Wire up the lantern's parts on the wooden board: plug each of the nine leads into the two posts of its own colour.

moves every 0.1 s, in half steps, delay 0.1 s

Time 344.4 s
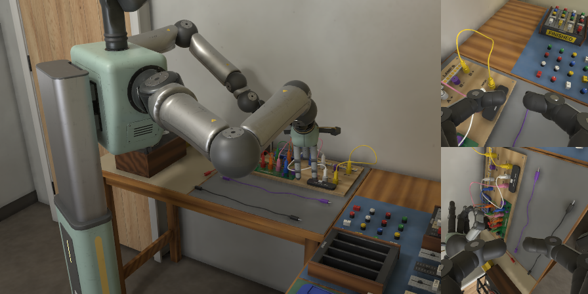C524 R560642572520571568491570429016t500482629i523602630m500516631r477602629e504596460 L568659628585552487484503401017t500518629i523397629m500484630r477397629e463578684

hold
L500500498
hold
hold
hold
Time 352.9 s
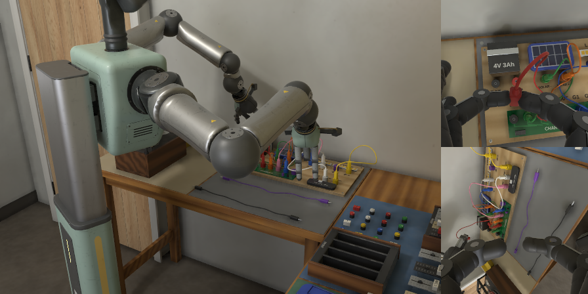C524 R561642571520571568491570430016t500482629i523602630m500516631r477602629e505597460 L533671699543575551575502434006t500513628i523423645m500489630r477422645e451573696

L529580525538502465500e530616497
L511590518525500479500e519608494
L502582512512500490500e508586499
L499558504e498558500
L496534503
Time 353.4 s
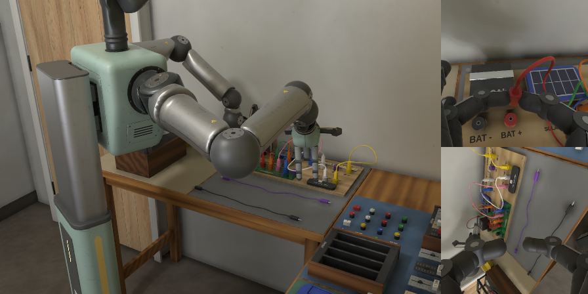C524 R561643571520571568491570430016t500482629i523602630m500516631r477602629e505597460 L538691703555555563575502434006t500513628i523423645m500489630r477422645e455596695

L498512500t500489494m500519487r500501500
Lt500493496i500502501m500514491r500503501
Lt500495497m500511493r500502501
Li500501500r500500501
Li500499500r500499500
hold
L493506497502500498500t500492496i500498499m500514491r500499499
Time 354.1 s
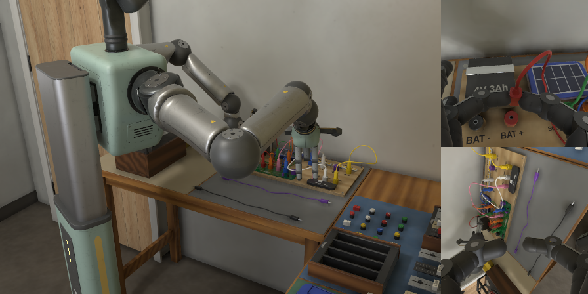C524 R561642571520571568491570430016t500482629i523602630m500516631r477602629e505597460 L538693703555555563575501433007t500513628i523424646m500489630r477424646e455598695

L486520490504500497500
L483530487506500497500t500491496m500516490
L488526492
L496522499
L498526500
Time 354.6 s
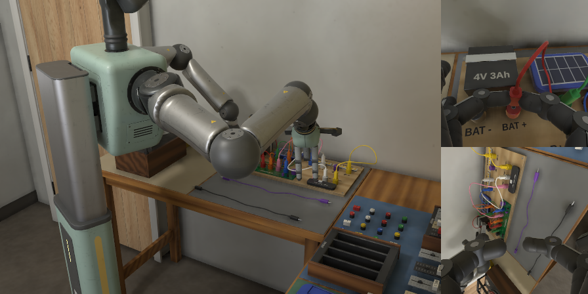C524 R561642571520571568491570430016t500482629i523602630m500516631r477602629e505597460 L536698701556552565575502434006t500513628i523422645m500489631r477423645e457603692

L496524501e498520500
L496514499t500490495m500517489
Lt500488493m500520486
Lt500486492m500523483
Lt500485490m500525480
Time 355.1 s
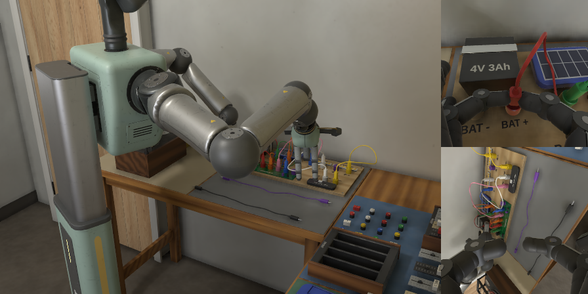C524 R561642571520571568491570430016t500482629i523602630m500516631r477602629e505597460 L536702701556551565575502434006t500513628i523422645m500489630r477423645e456605692

L496504503t500482488m500529476
L496500503t500481487m500530474
L494498499
L491498496
L489500494
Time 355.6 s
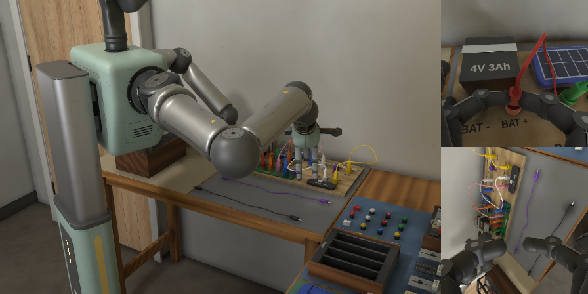C524 R561643571520571568491570430016t500482629i523602630m500516631r477602629e505597460 L536702701556552565575502434006t500513629i523422645m500489631r477423645e456605693

L491502494
L491504496
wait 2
L491506494
L488506490
hold
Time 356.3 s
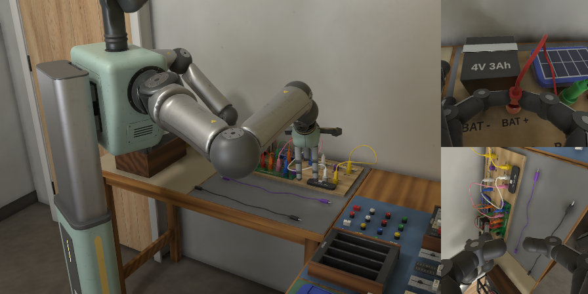C524 R561642571520571568491570430016t500482629i523602630m500516631r477602629e505597460 L536702701556551565575501434006t500513629i523422645m500489631r477423645e456605693

hold
hold
L488516492
L488524492
L488524492498502502500
Lt500481485m500529475
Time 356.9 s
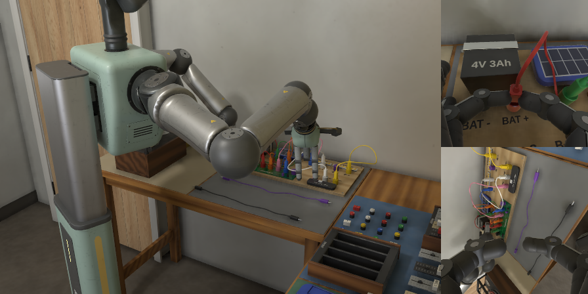C524 R561642571520570568491571430016t500482629i523602630m500516631r477602629e505597460 L535703700557551565575501434006t500513629i523422645m500490631r477423645e456606692

hold
L496510499t500479484m500530475
Lm500530476
L493506497t500484489i500494497m500523483r500493497
L493504497t500494495i500486492m500509494r500486492
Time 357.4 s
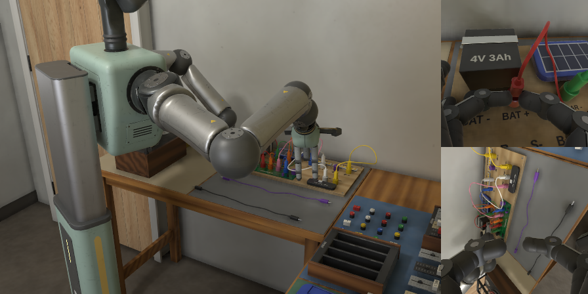C524 R561642571520571568491570430016t500482629i523602630m500516631r477602629e505597460 L535704699557551564575501433006t500513630i523422645m500490630r477422645e456606692

L499498504t500502499i500479487m500497500r500481489
L506494511t500503499i500485490m500495500r500486491
L506492511i500490493m500494501r500488491
Lt500503500i500493495m500496501r500493494
Lt500501500
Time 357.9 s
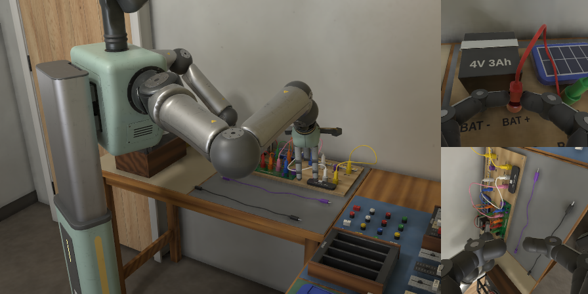C524 R561642571520571568491570430016t500482629i523602630m500516631r477602629e505597460 L536703701556552564574502433012t500516629i523401632m500486631r477401632e456605692

hold
Lt500497500m500502500
L498500500t500494500m500505500
L498502500m500505500
L496504501t500501500m500505500
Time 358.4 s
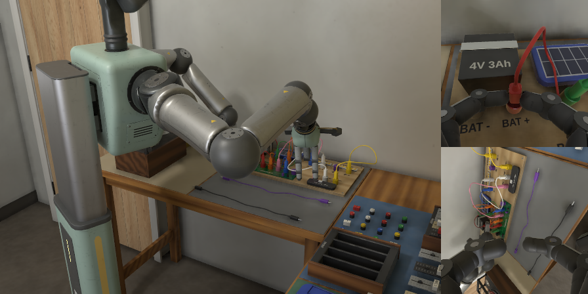C524 R561642571520571568491570430016t500482629i523602630m500516631r477602629e505597460 L536703701556552564574502433008t500513629i523397629m500488631r477398630e456605692

L496508499t500498498i500501501m500507496
L494516499t500490493i500503503m500518487r500505504
L495522497t500482487i500506505m500526478r500506505
L493524497t500481486i500507506m500527477r500506505
L491524498t500480486i500507505m500528477r500506505
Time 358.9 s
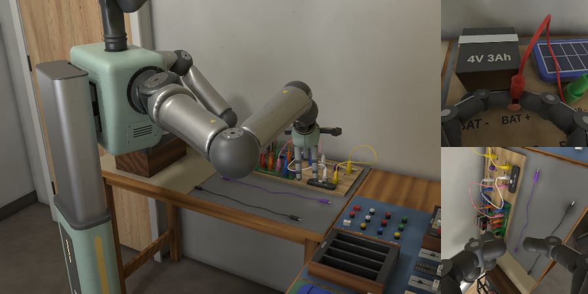C524 R561642571520571568491570430016t500482629i523602630m500516631r477602629e505597460 L536705701557551564575501433006t500514629i523402633m500490630r477403634e457607691

L492524499i500506505m500529477r500507505
Li500507505r500507505
Li500507504r500507504
Li500505503r500507504
Lt500480486i500504503r500507504
